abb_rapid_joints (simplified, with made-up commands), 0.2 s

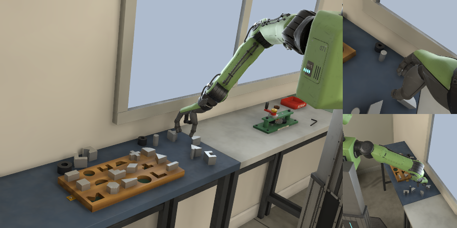R joints -56 74 95 -31 125, 253 -558 71, 8 10 -99, 56 -83 -4, 47, tips 15 16 124, 24 78 125, 6 78 125, -10 41 65. Torso joints 888. Camera 835 961 786, -30 -88 -37, -95 27 12
MoveAbsJ [-56.4,74.4,95.4,-31.0,125.1], v10, fine, tool0;
g_MoveTo 46.8;
Set_thumb [15.0,15.9,124.4];
Set_index [23.9,77.7,125.5];
Set_middle [6.4,77.8,125.1];
Set_ring [-9.8,40.7,65.4];
Set_torso [887.6];

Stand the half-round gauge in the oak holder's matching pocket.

MoveAbsJ [-56.4,74.3,95.5,-31.2,124.9], v300, fine, tool0;
g_MoveTo 47.2;
Set_thumb [15.1,16.0,124.4];
Set_index [23.8,78.5,125.5];
Set_middle [6.4,77.3,125.1];
Set_ring [-9.8,40.6,64.9];
